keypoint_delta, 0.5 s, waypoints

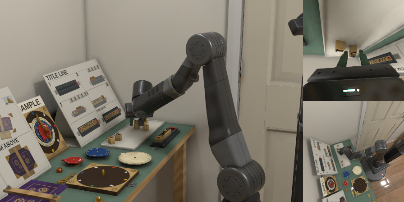R -61 551 1794, -12 73 67, -99 -1 -17, 36. Base. Camera 584, 0 25 97, 100 0 0

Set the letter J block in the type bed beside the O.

R500500500465500494535500506 B500499500
